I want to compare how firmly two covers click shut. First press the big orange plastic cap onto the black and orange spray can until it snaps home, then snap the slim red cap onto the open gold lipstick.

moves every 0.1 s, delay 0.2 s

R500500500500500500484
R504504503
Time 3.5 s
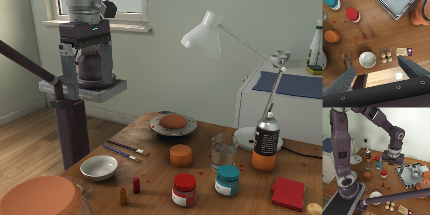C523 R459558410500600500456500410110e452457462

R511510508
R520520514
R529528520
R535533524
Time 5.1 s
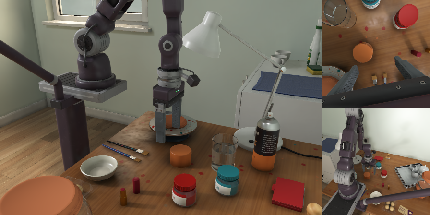C523 R506606445499600500456499410094e499477458

R513522509
R506513504
hold
hold
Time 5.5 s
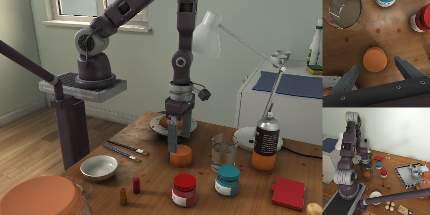C523 R514617450499600500456500410094e512489462

hold
R500500500
R500502500
R500510500
R501518501
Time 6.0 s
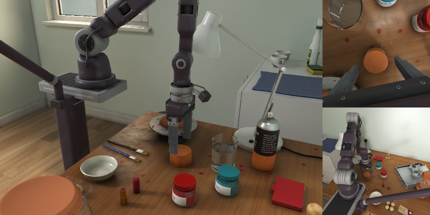C523 R514617450500600500456500410094e512489462

R500523501
R500524500
R500519500
R500513500
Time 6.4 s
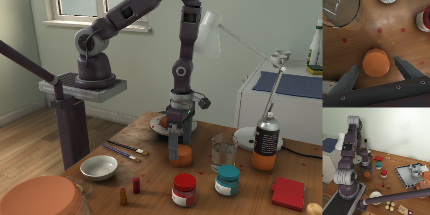C523 R514625450500600500455500410094e518498461

R500506500
R500502500
hold
hold
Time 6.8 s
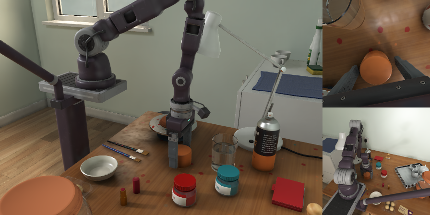C523 R514630450500600500455500410094e520502460

R500500500500500500467
hold
hold
hold
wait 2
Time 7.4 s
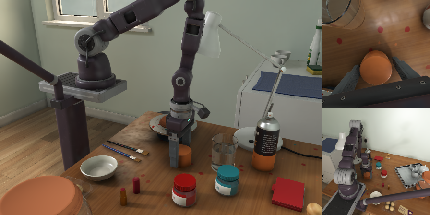C523 R514630450500600500455500410068e520502460

hold
R500499500
R501496500
R501488500
R504478501
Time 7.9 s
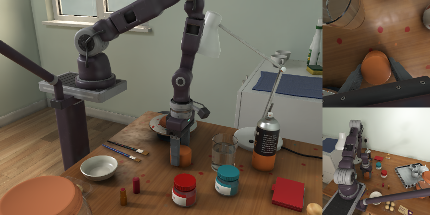C523 R514630450500600500455500410065e520502460

R511466504
R517458507
R521454508
R524453507
